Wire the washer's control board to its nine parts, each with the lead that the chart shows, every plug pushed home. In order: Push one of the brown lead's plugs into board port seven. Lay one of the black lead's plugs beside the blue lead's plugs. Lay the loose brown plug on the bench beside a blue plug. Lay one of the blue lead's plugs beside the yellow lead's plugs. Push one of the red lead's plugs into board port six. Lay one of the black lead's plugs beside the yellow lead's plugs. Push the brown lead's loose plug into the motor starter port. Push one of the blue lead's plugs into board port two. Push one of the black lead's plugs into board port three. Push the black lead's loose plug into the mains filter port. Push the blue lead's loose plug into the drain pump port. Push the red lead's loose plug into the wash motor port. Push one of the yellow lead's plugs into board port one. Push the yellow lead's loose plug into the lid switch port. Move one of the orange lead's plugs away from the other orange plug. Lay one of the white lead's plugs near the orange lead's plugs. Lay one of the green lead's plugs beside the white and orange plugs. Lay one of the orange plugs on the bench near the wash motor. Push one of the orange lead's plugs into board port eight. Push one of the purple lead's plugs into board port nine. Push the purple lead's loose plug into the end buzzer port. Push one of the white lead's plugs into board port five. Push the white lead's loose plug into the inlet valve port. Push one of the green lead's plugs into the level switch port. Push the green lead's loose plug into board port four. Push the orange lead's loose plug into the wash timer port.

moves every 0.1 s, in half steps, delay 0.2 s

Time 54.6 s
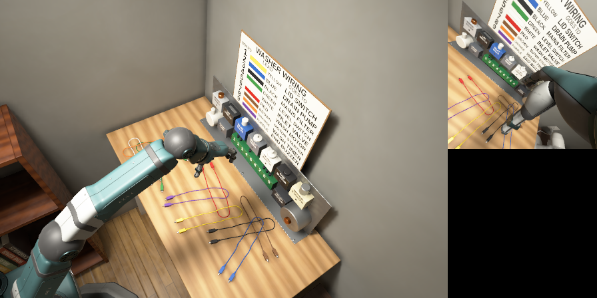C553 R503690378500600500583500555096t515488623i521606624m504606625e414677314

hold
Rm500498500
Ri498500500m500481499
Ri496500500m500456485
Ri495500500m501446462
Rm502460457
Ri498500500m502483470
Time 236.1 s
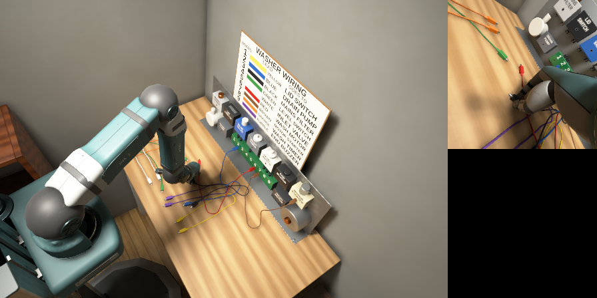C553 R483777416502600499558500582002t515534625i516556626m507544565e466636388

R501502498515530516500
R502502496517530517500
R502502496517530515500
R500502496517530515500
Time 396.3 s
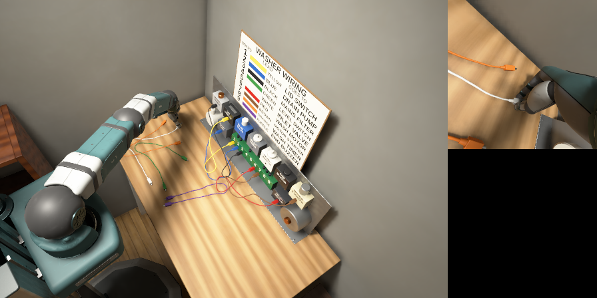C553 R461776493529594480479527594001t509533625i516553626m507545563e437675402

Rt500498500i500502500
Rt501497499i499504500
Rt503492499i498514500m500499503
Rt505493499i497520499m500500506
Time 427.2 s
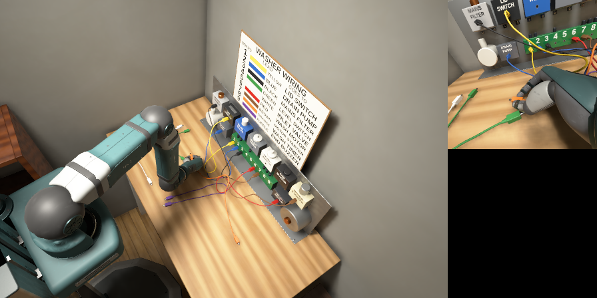C553 R481778446484559579598500520002t516534624i516557625m507545566e460662394

hold
Rt500511497i502490497
Rt501520493i503482493
Rt502525490i504476489m500500498
R498500499
R492488494m500500497
R480474486500498500500
R466468478500496500500
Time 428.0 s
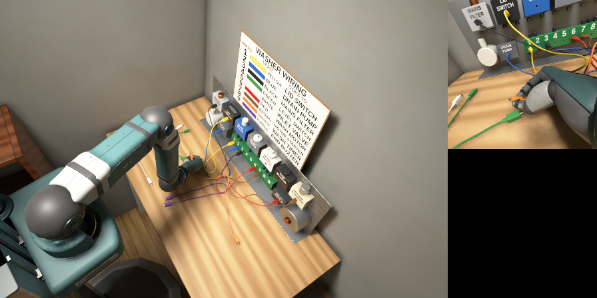C553 R481778446484559579598500520000t516535624i516556625m507545565e460662394

R461470471501498503500
R474452470501504512500
R497426474502512519500
R514406476502516523500
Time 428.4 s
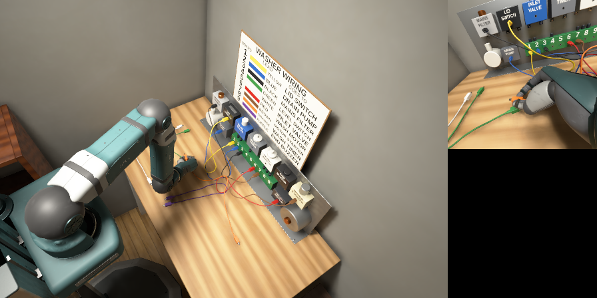C553 R474772440482558579598502521000t516535624i516556625m507545563e459656395

R524398476503520526500
R536400470504526529500
R545408461505532531500
R559424450508540535500
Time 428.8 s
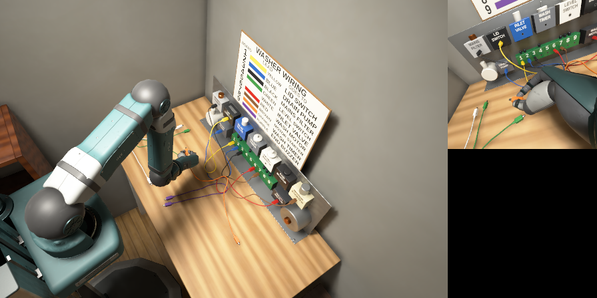C553 R479749434484553583598521505000t516535624i516556625m507545563e460630390

R570442440509546537500
R579464431509550537500
R584480429508550535500
R587490428511552534500
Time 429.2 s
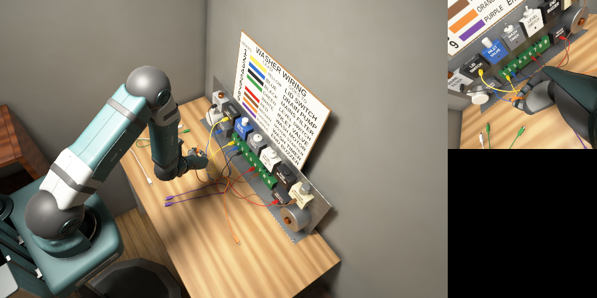C553 R491737424496546589588543482000t516535624i516556625m507545563e463617381

R588496426511554534500
R589506424510552531500
R588516426510550527500
R584536434509544522500
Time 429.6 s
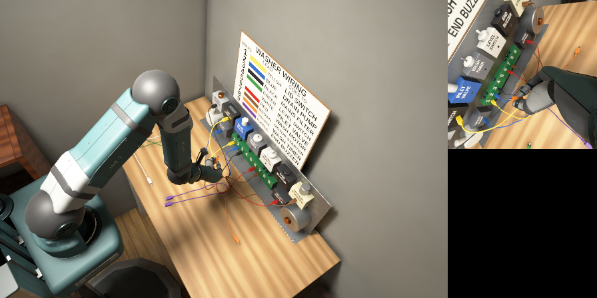C553 R511735408522540589560567455000t516535624i516556625m507545563e471610367

R582550443508538517500
R579556464506528511500
R575554487503518508500
R572550507500510504500
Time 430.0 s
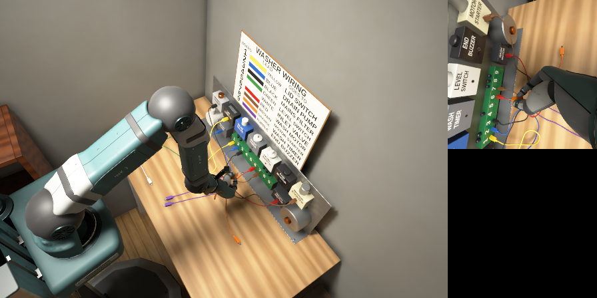C553 R528745397540539583537576446000t516535624i516556625m507545563e480617362

R567546523501504503500
R563544530
R559542530
R546538524500500500500
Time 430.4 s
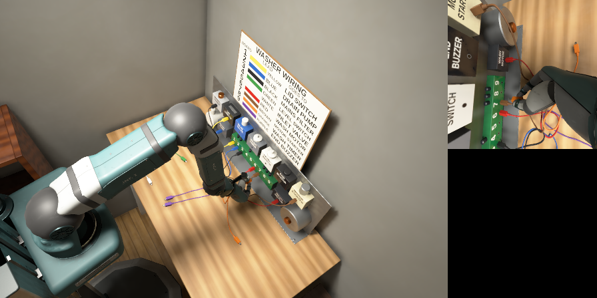C553 R542755402543539581532577445000t516535624i516556625m507545563e485629363

R531532514t502525490i505475488
R518528509
R511526505
R505518503
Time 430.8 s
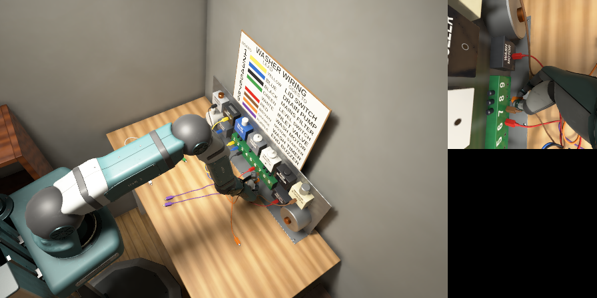C553 R550762406543539581532577445000t516535624i516556625m507545563e488638364

hold
hold
hold
hold
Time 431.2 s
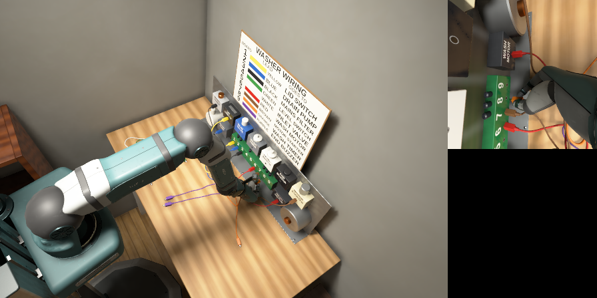C553 R550764406543539581532577445000t516535624i516556625m507545563e488641364

hold
hold
hold
hold
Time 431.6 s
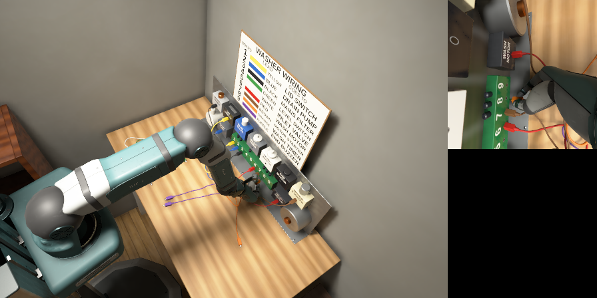C553 R550764406543539581532577445000t516535624i516556625m507545563e488641364

R504498502501502503500
R506498505499504506500
R506498505
R506500505
R506500505
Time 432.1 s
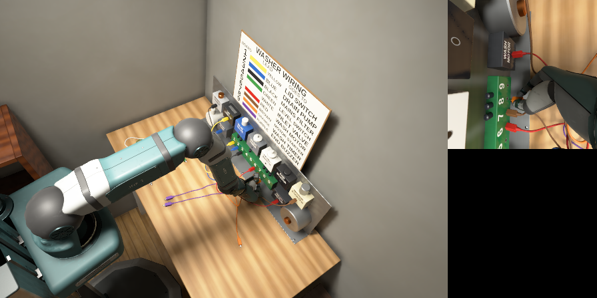C553 R551764407544540580529578445000t516535624i516556625m507545563e488640364

R506500505500500500500
R508498506
R509498509
R513496510
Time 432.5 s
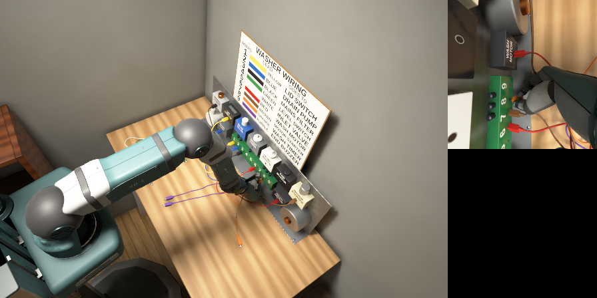C553 R552764407543541580529578445000t515535624i516556625m507545563e488641365

R514496513
R513496515
R515496516
R517496517
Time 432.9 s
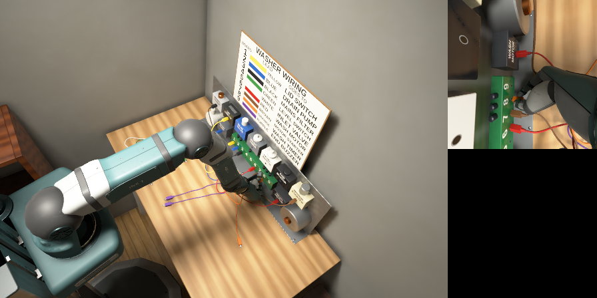C553 R553764408543541580529578445000t515536624i516556625m507545563e488641365

R518494517
hold
hold
hold
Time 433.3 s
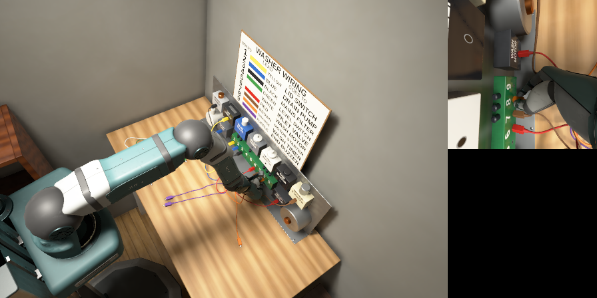C553 R554764409543541580528578444000t515536624i516557625m507545563e488642365

R506498507
R502498501500500500500i505474488
R502498501t502517494i503482492m500500502
R502498501t501503499i501496498m500500504
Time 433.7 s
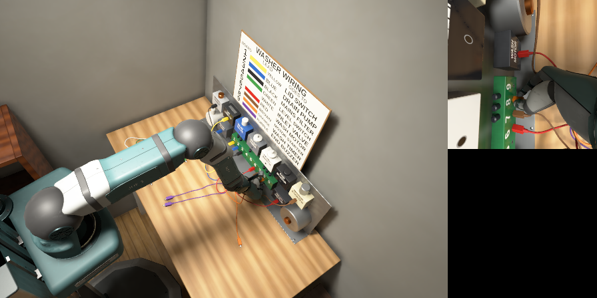C553 R554764409543541580528578444000t515536624i516557625m507545563e488641365

Rt500494501i499507500m500500507
Rt500493500i499508500m500499505
Rt500493500i499508500m500500503
Rt500497500i499504500m500500502
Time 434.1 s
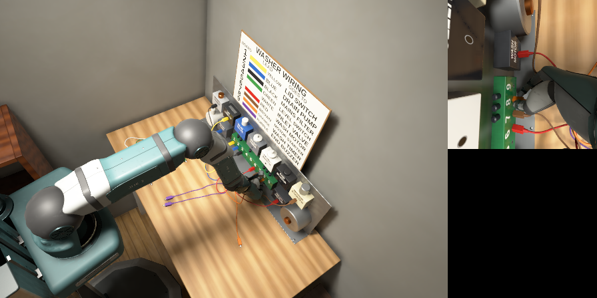C553 R554764409543541580528578444006t515532624i515562625m507544570e488641365

Ri500501500m500500502
R496500498i500499500m499500502
R486494487m499500502
R476484476500502500500m500500502
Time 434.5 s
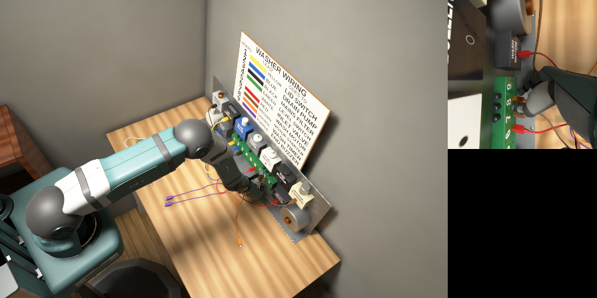C553 R554764409543541580528578444011t515529624i515566625m507544572e488641365

R465478466
R455476464
R438470462m500500501
R424464460
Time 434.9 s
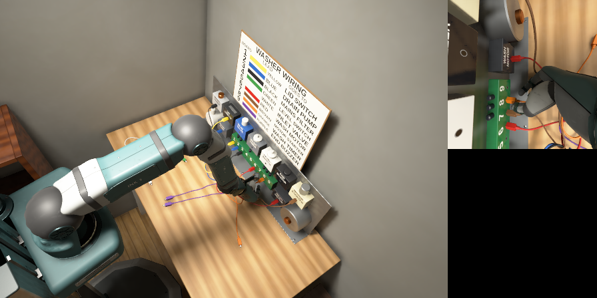C553 R549760403544541580528578444011t515529624i515565625m507544574e488636363

R414458457498496499500
R409460458495490496500t500497500i500503500
R415464469487476490500
R423472480479462484500
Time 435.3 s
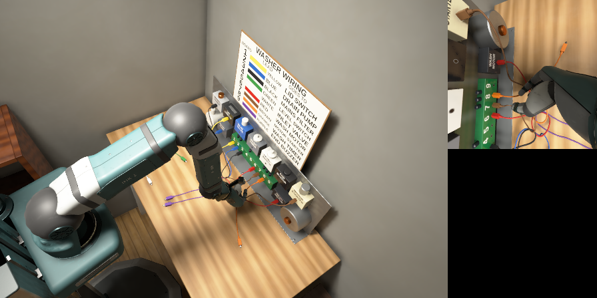C553 R530751393542542580530577444012t515528624i515566625m507544574e484622361

R439480493473452476500
R451486501470448475500
R455490506468446474500
R456490508468448474500
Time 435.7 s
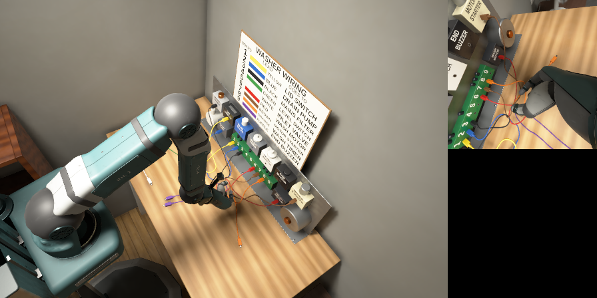C553 R518747390526550582555562444015t515526624i515568625m507544574e481617360

R456490508471448473500
R456490508471448473500
R456490508469448472500
R456488508469448472500
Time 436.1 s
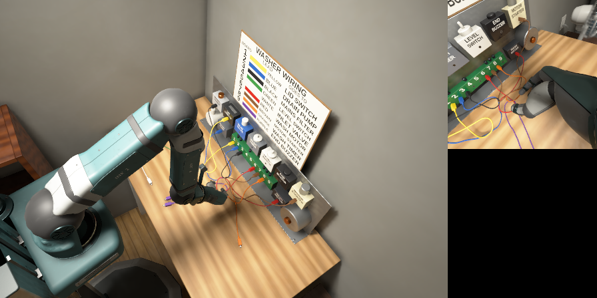C553 R507745391505568574586534462015t515526624i515568625m507544574e478614362

R454488509469448472500
R454490509471448473500
R456492510472448471500
R456494510472448471500
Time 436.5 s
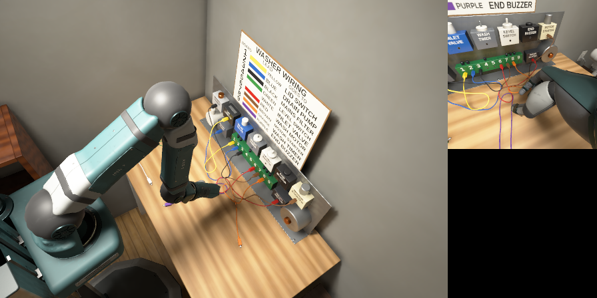C553 R498744391497581559599512489015t515526624i515568625m507544574e476612363

R456494510472450471500
R455494507472450471500
R454496509472448469500
R456498510473448468500
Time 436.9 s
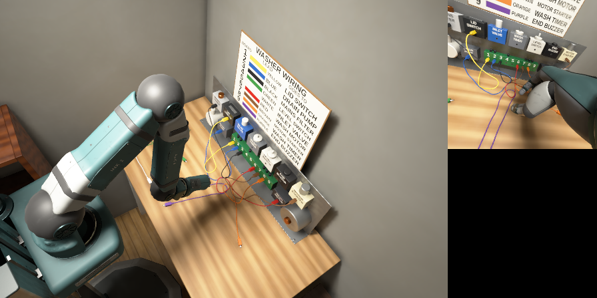C553 R488743392498593536595490530015t515526624i515568625m507544574e471610368

R458500514473448468500
R459500516473448468500
R464500521475450468500
R467500524476450467500
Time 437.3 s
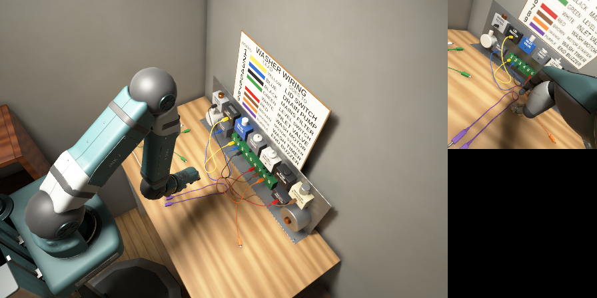C553 R481743393509598520577480561015t515526624i515568625m507544574e468610371

R467502524477450465500
R467502524477450465500
R464502525478450463500
R462500524480450462500
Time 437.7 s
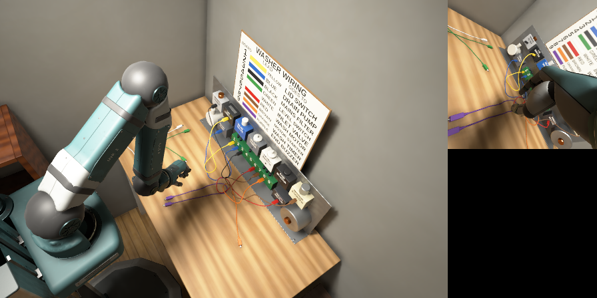C553 R475743397529595509544478587015t515526624i515568625m507544574e462611377

R458502518480450462500
R456506513480450462500
R452514504483452461500
R450522494487456463500
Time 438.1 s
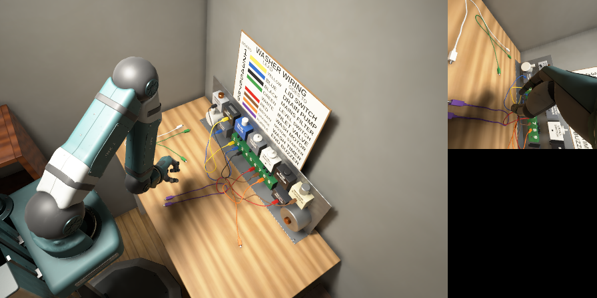C553 R468743401551586510504486599015t515526624i515568625m507544574e456613383

R453534478489466473500
R459544465493478481500
R469540463497488492500
R479528470
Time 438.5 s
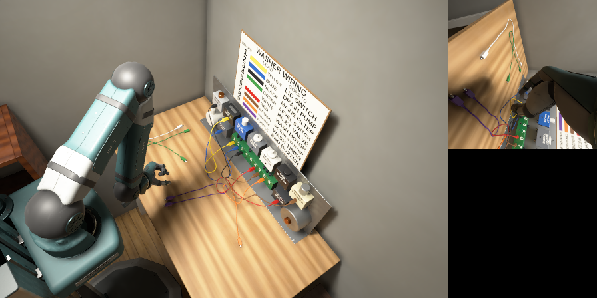C553 R459748399565573519474499596015t515526624i515568625m507544574e451623392

R491512482
R496504494500500500500
hold
hold
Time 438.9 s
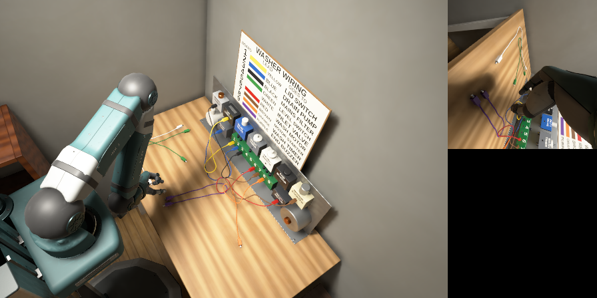C553 R456753394566572521470500595015t515526624i515568625m507544574e451635397

hold
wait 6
R508516502501500498500t500503500i500499500
R515534505502502496500t501508499i501494499m500500498
R523550508503502495500t500503500i500498500m499500500
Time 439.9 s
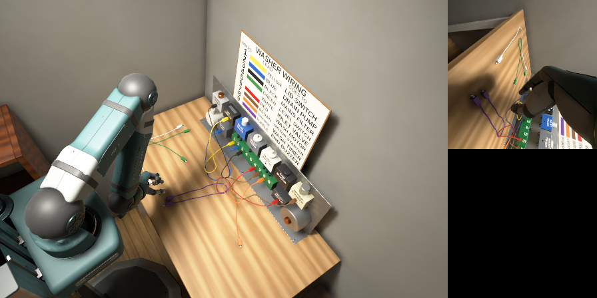C553 R456753394566572521470500595015t515526624i515568625m507544574e451635397

R526558510503502495500t501507498i501493498m500500499
R525560507503502495500t500501500i500499500m500500501
R520556505503502495500t500506499i500495499m500500499
R513548501t499497501i499502501m500500501
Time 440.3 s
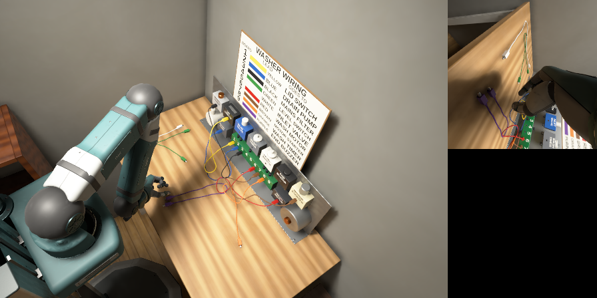C553 R460762395569569521472500596007t515531624i516564625m506544574e455646397

R504542500501500498500t500502500i500498500m500499500
R498536499t500496501i500503501m500500501
R491528496500498500500
R486518493500496500500i499502501
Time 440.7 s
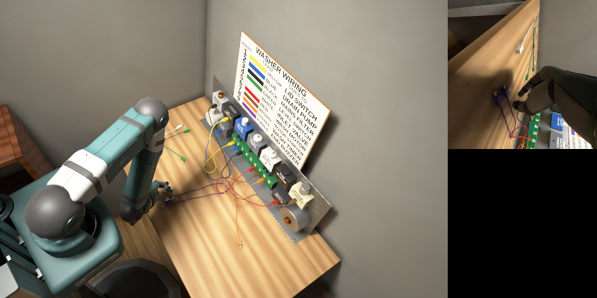C553 R463774396572567521473500596004t515533624i516561625m506543574e457660397

R484510492500496500500
R487504494t500499500
hold
hold
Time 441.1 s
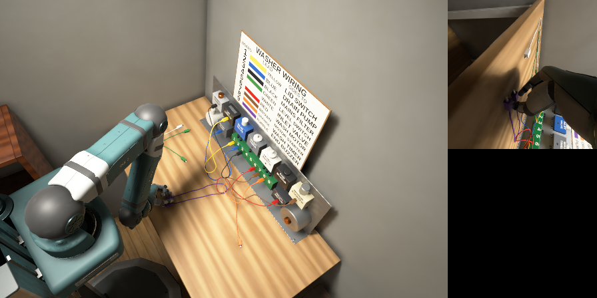C553 R461777395571567522471500596008t515531624i515564626m506544574e455663397

R500500500t500504500i501494500
hold
Rt500504500i501493499
Rt500504500i501493499
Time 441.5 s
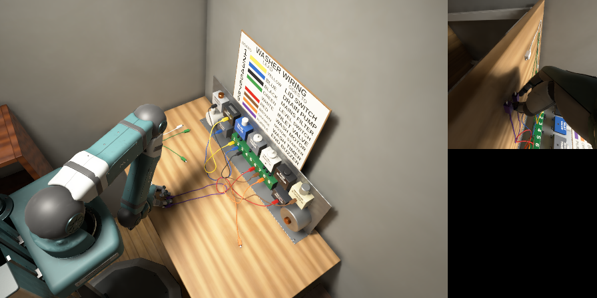C553 R460777395571567522471499596007t515531624i515563626m506544574e455664397

Rt500502499i500496499
Rt501508497i501492497m500500498
Rt501514495i502486494m500500497
Rt502515495i503486494m500500497
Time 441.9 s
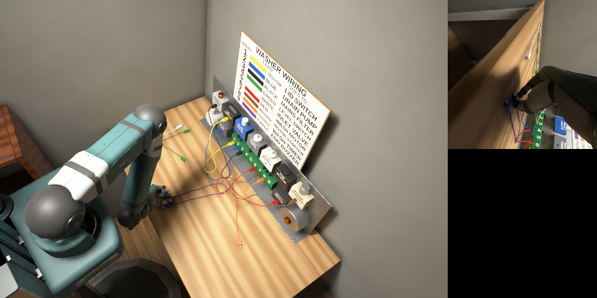C553 R460777395571567522471499596002t515533624i516557626m506544574e455664397

Rm500500497
Rt502515495m500500497
Rm500500497
Ri501486495m500500497
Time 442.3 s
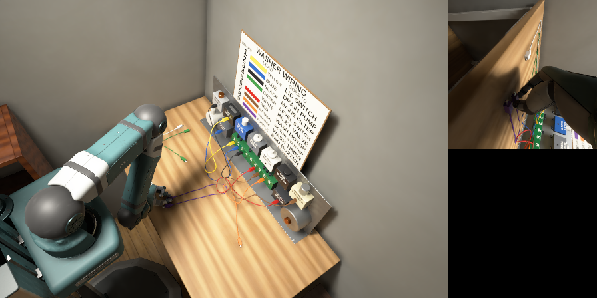C553 R460777395571567522471499596000t515535624i517556625m506544571e455664397

hold
Rm500500497
hold
R500500500499500502500t502513496i502488495m500500497
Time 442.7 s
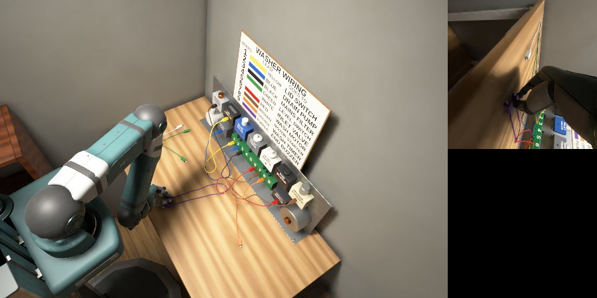C553 R460777395571567522471499596000t515535624i516556625m506544567e455664397

R502500501497504505500t502510497i502490496
R501500503496508514500t501508498i501492497m500501498
R503498504494512522500t501507498i501493498
R503496504494518526500t501506498i501494498
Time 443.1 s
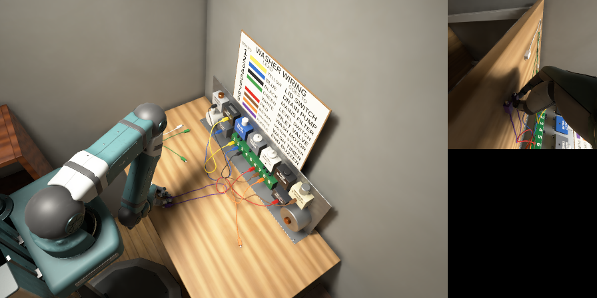C553 R460777395569569520472500596001t515535624i516556625m507544564e455663397

R505496504494520528500
R504498506494522531500t502505499i501495499
R504498506495524529500m500500501
R505498504498524528500
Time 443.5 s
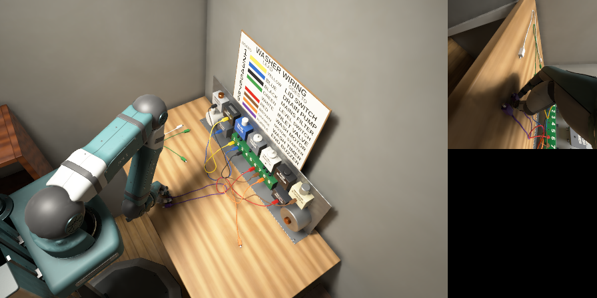C553 R460777395557582509484500599002t515534624i516557625m507545563e456654397

R505498504499526526500m500499502
R505498504501526527500
R505498504502528525500t502505499
R505500504502528523500i500495498m500500501
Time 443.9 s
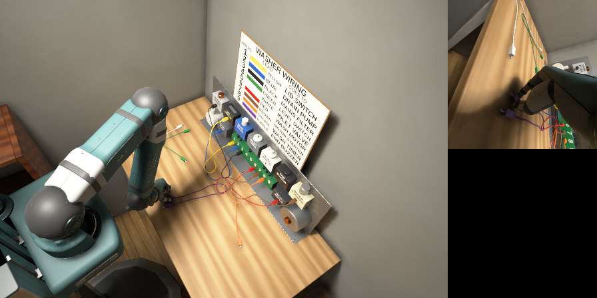C553 R460777396538592498505500600002t515534624i516557626m507544565e458644395

R505500504503528521500
R505500503505528522500
R505500503506530520500
R505500503506530520500
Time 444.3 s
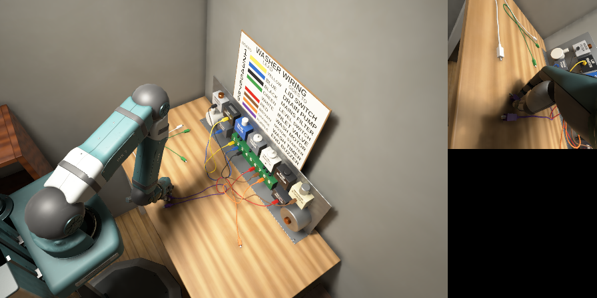C553 R460777396524597495523500597002t515534624i516557625m507544566e459641394

R504500500509530519500
R504500500509530518500
R504500500509530518500
R504500500509530518500
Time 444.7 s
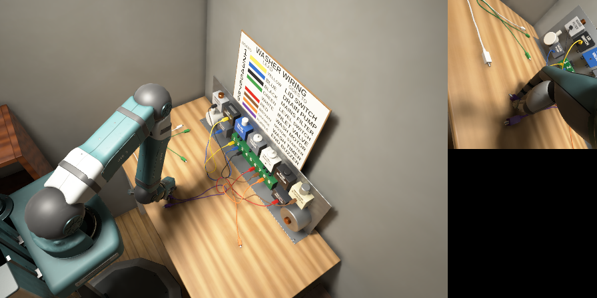C553 R461777397508600497544499590002t515534624i516557625m507544566e461640392

R504502500512530517500
R505502498512530517500
R505502498515530516500
R505500498515530516500
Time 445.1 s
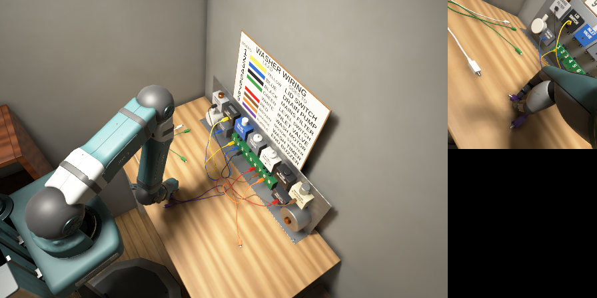C553 R461777397495600504563500578002t516534624i516557625m507544566e462640391

R505500498516530514500
R504502497518530513500
R504502497518530513500
R504502495518528513500
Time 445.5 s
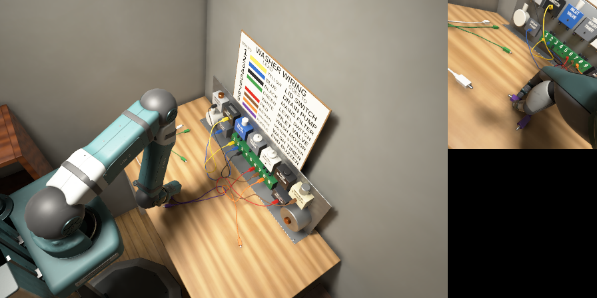C553 R462777397487598517578500562002t516534624i516557625m507544566e464642390

R504502495521528512500
R503504495524528511500t500505498i501496499
R502504496524526509500
R502504496524524509500
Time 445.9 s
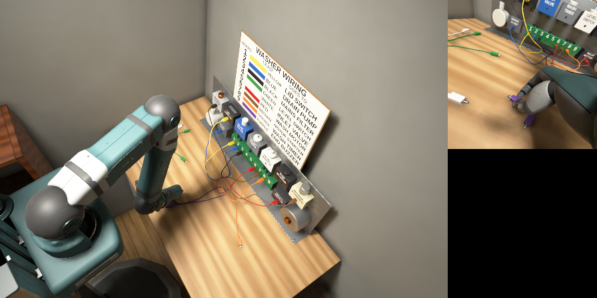C553 R462777397483592534590500544002t516534624i516557625m507544566e466647390

R502504496526524510500
R501504494529524509500
R501504494530522507500
R501506494531520506500
